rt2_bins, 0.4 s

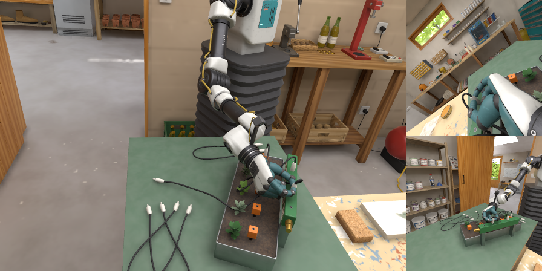R 680 -418 152, 79 57 -24, 59 -81 1, 0, tips 18 36 106, 19 57 108, 7 45 62, -10 43 56, -22 42 51. Base. Camera 1024 -1020 701, -66 52 -54, 57 82 9

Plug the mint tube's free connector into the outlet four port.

0 129 127 121 127 130 129 255 128 128 128 128 128 128 128 128 128 128 128 128 128 128 128 128 128 128
